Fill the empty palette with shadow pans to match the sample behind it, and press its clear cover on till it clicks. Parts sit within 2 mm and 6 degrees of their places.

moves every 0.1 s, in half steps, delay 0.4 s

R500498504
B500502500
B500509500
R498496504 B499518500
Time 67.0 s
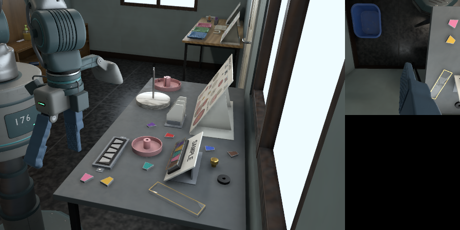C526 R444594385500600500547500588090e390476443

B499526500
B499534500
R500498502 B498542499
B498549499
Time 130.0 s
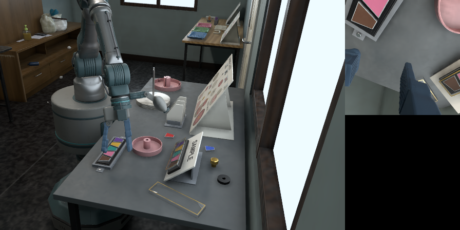C526 R469642456518591463596491525066e422529549

R585500442494464506500
R583506442498464504500
R581514444502462502500
R572522453504462500500
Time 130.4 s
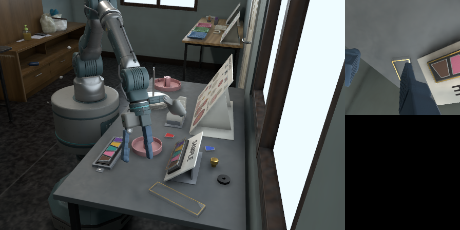C526 R487641443522590463586500551066e431539540

R560530465508464498500
R541532478512470495500
R526530491514474493500
R512516499508486492500
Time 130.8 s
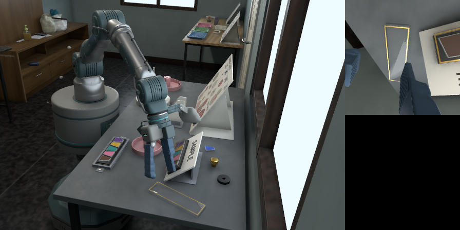C526 R505644431528592472569501573066e440557527

R502502502502496496500
hold
hold
R502518502
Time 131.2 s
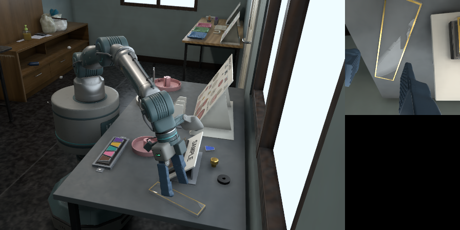C526 R511651427535593486554492584066e442575518

R506534502
R506538502
R504526500
R502518500
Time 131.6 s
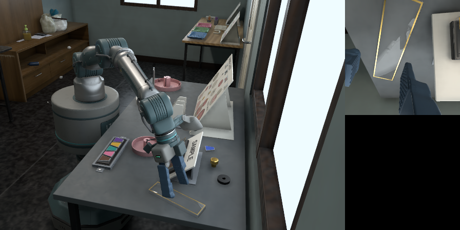C526 R511650427536592486554492584066e442575518

R502512500
hold
hold
R498496504500498500475
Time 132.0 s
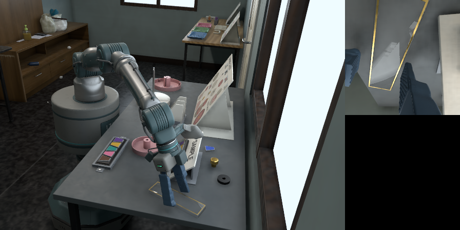C526 R513659427536592486554492584066e444580517

hold
R498498502500500500500
hold
hold
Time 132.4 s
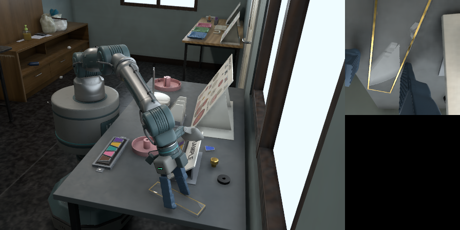C526 R513660427536592486553492584066e444580517

R500488504
R498478504
R494464504
R490458506
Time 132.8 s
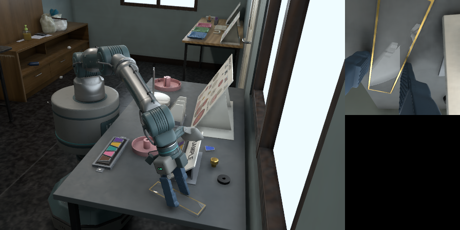C526 R513660426536592486553492584052e444581517

R494468506
hold
R500498504
hold
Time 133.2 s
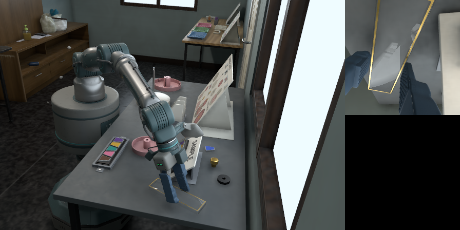C526 R512654427536592486553492584052e443577518

hold
hold
hold
R496478502490510504500
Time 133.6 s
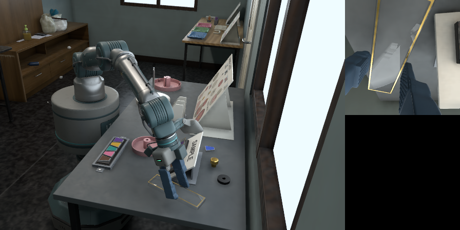C526 R512653427536592486553492584052e443577518

R492458504482518507500
R477444519482524507500
R458450534486530503500
R442460551490532500500
R431474565496532498500
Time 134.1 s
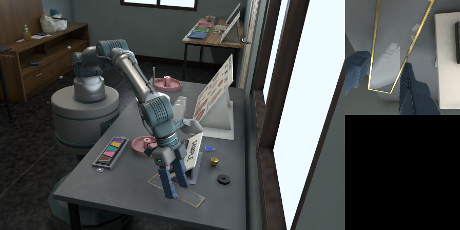C526 R512650427534592481557496582052e443569522

R427484571502534494500
R427490571506534492500
R424494573508534492500
R424498573510534492500
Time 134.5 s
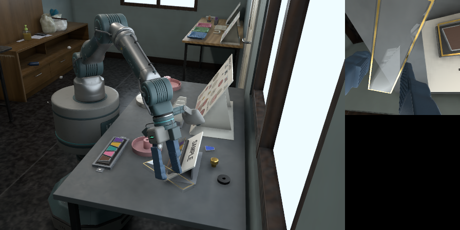C526 R504642433527590466572504569052e439552531

R426500573510534492500
R428502573510534492500
R428504573510532492500
R426506573510532492500
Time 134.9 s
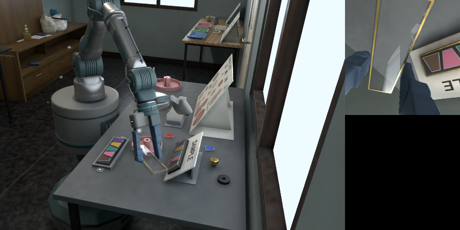C526 R486640450523590462589497546052e428533546

R426512573510534494500
R431516571508534496500
R437524561506534500500
R446530547504534506500
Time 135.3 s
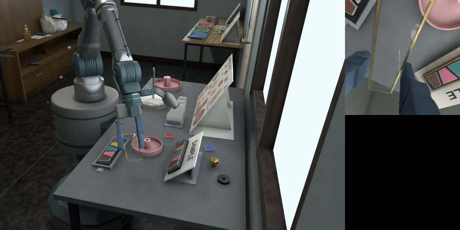C526 R470641465520591463597488522052e420524557

R465534526501530512500
R480530507499524514500
R492516500498514510500
R498504500
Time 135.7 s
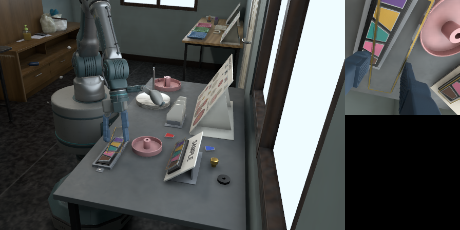C526 R456646479513592464599485496052e416521563

hold
R500496502
R500498500
R498508494
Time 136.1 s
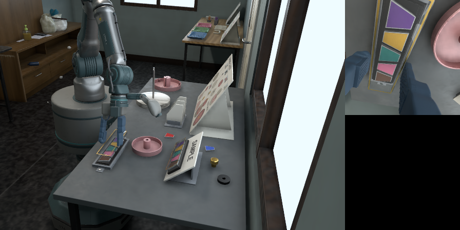C526 R452652481500593463598493482052e420522561

R497518488498500498500
R498516492
R498510500
R500504502
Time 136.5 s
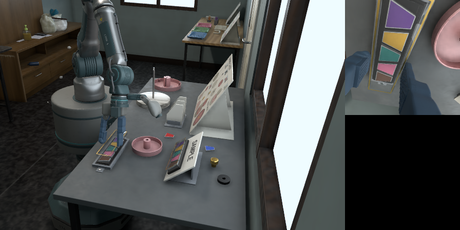C526 R452653480500593463598492482052e420523560

R500504502
R500502502
R498502502
hold
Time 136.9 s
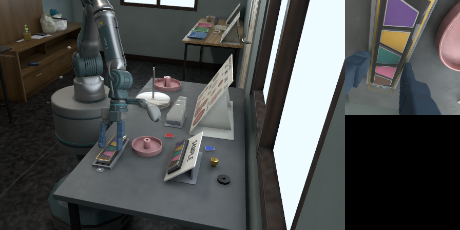C526 R452656478501592462598491482052e421524557

hold
hold
R500504502
R500508502
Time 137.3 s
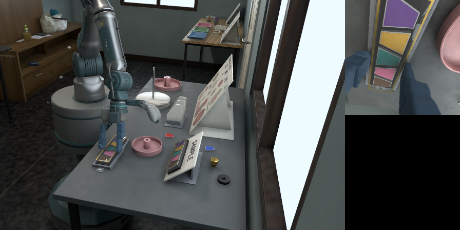C526 R452657478501592462598492482052e421525557

R500514500
R500516500
R500516500
hold
R500508500
R500502502
R500496502
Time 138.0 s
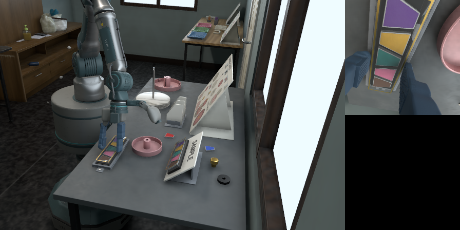C526 R452657478500592462598492482052e422525556

R500492504
hold
R498492502500500500500
hold
hold
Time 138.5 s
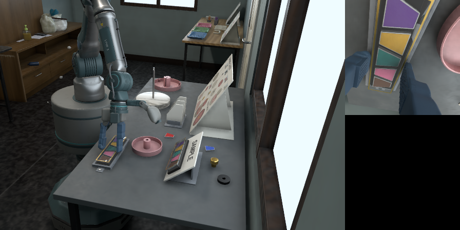C526 R452657478501592462598492482052e421525557

R500496504
R500498504
R500500502
R500502502500500500516
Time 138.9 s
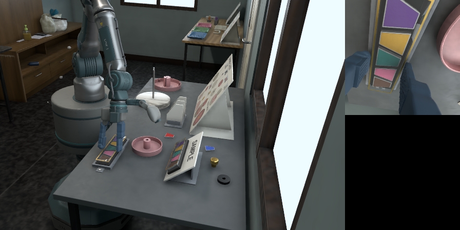C526 R452656478501592462598492482052e421525557

hold
hold
hold
R500492502
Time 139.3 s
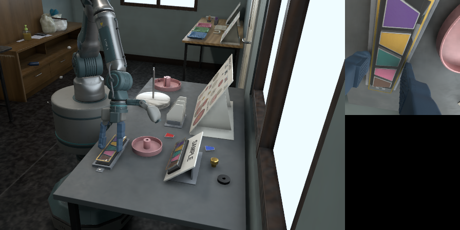C526 R452657478501592462598492482052e421525557

R502482502
R502466504500500496500
R500450510503498488500
R493430518505496482500
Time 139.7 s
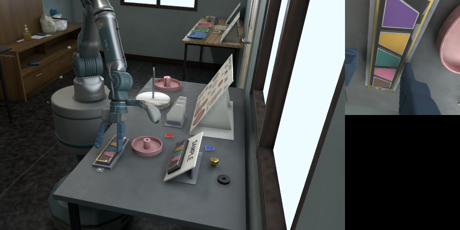C526 R452657478501593462598492482068e421525557

R489412527505496484500
R486414531505498488500
R489434527502498492500
R491460516502498494500
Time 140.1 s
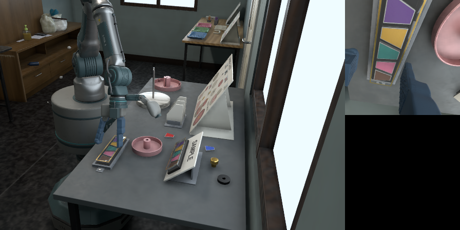C526 R452649480506593463598486483068e415520564

R496482508
hold
hold
hold
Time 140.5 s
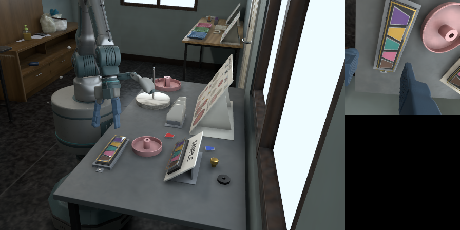C526 R450634485515593465596479484068e409516574

R500496504
hold
hold
hold
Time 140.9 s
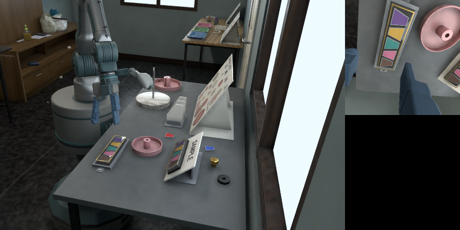C526 R449632485516593466596478484068e408515576

hold
hold
hold
hold
hold
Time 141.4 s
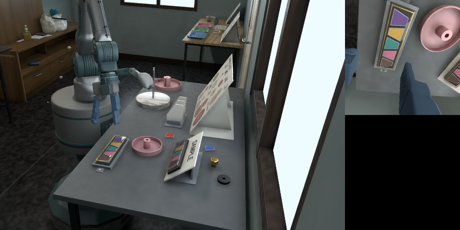C526 R450632485516593466596478484068e408515576

hold
hold
hold
hold
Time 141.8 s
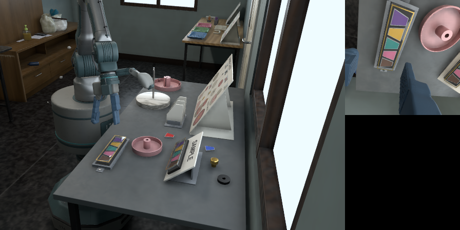C526 R450632485516593466596478484068e408515576

done
